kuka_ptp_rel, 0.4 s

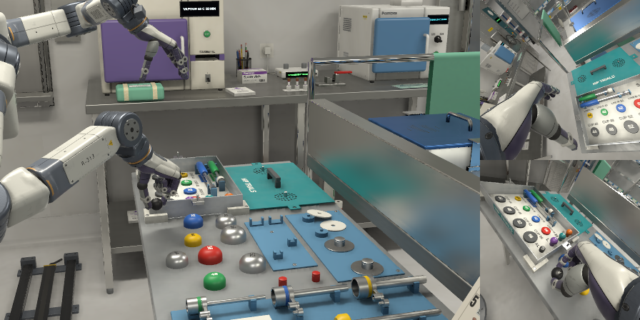R joints -24 52 13 138 50 -67 24, 373 -283 68, -3 17 -99, 98 18 0, 12, tips 15 27 124, 16 63 125, 6 44 65, -10 41 58, -21 40 52. L joints 98 27 -80 112 65 -96 82, 519 31 293, 0 0 -100, -100 0 0, 96, tips 15 12 123, 21 -106 124, 4 -106 125, -13 -107 122, -28 -104 102. Torso joints 731. Base. Camera -30 -1433 526, 45 85 -29, 88 -47 -1

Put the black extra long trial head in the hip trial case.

R: PTP_REL {A1 21.52, A2 -4.12, A3 -20.62, A4 -3.05, A5 -8.22, A6 -7.70, A7 7.78}
R: GRIP(0.0)
R: SET_middle({middle_x 0.0, middle_y 0.5, middle_z -1.0})
R: SET_ring({ring_x 0.2, ring_y 1.9, ring_z -1.8})
R: SET_little({little_x -0.5, little_y 1.2, little_z -1.1})
L: PTP_REL {A1 0.06, A2 -0.05, A3 0.02, A4 0.15, A5 0.02, A6 -0.12, A7 0.15}
